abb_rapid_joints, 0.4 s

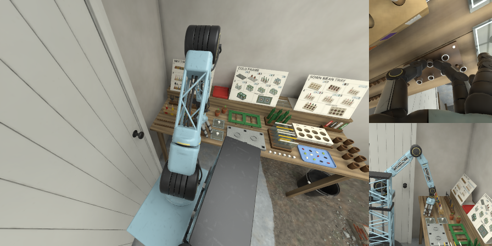R joints 76 39 -3 121 7 20 114, 176 -538 31, 1 0 -100, -95 32 -1, 13, tips 0 -20 176, 30 114 165, 0 16 178, -30 115 165. Torso joints 565. Base. Head -63 49. Camera -25 134 873, 30 -59 -75, -89 -45 0
MoveAbsJ [75.8,39.1,-2.8,120.6,6.8,20.2,114.2], vmax, fine, tool0;
g_MoveTo 12.7;
Set_thumb [0.0,-20.2,175.6];
Set_index [30.3,114.1,165.4];
Set_middle [0.0,15.8,177.7];
Set_ring [-30.3,114.9,164.7];
Set_torso [564.6];
Set_base [0.0,0.0,0.0];
Set_head [-63.0,48.8];

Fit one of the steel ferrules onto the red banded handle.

MoveAbsJ [75.0,37.7,-3.5,120.7,6.8,21.7,114.4], vmax, fine, tool0;
g_MoveTo 0.5;
Set_thumb [0.0,-13.4,173.9];
Set_index [30.3,101.4,173.8];
Set_middle [0.0,7.2,174.9];
Set_ring [-30.3,102.0,173.2];
Set_base [-0.1,0.0,0.0];
Set_head [-62.9,48.8];
